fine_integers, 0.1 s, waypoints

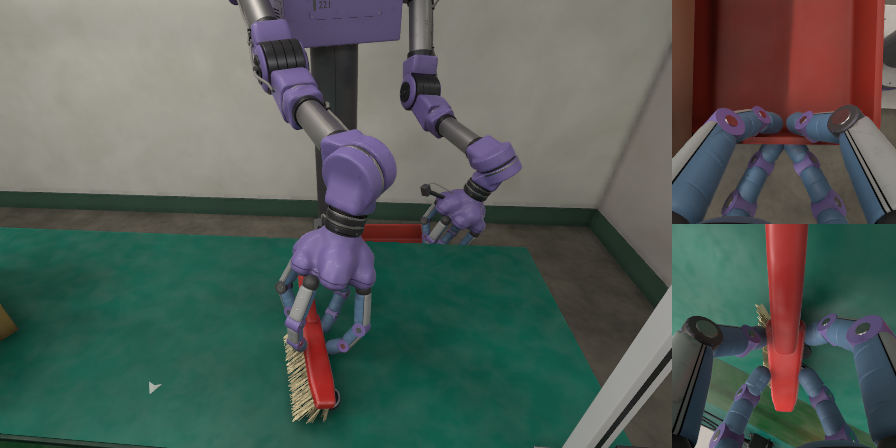R 802 -323 814, 18 -35 -92, 78 62 -9, 50, tips 0 -33 178, 38 0 178, 0 36 178, -34 -1 178. L 548 72 685, -15 -39 -91, -90 -34 29, 11, tips 0 17 178, 16 0 178, -2 -14 177, -14 -2 177. Camera 1192 -414 1301, -78 27 -57, 33 94 -2
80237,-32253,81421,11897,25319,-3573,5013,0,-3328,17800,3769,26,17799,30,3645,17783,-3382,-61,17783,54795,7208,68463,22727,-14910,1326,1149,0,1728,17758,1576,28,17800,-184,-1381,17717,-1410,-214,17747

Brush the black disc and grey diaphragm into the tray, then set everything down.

80695,-29485,81346,8881,26268,-2903,3582,0,-2040,17259,1867,-669,16997,-473,1831,16978,-1685,636,17083,54794,7220,68489,22699,-14893,1346,47,0,1501,17654,893,-152,17414,-98,-979,17514,-1029,-178,17523
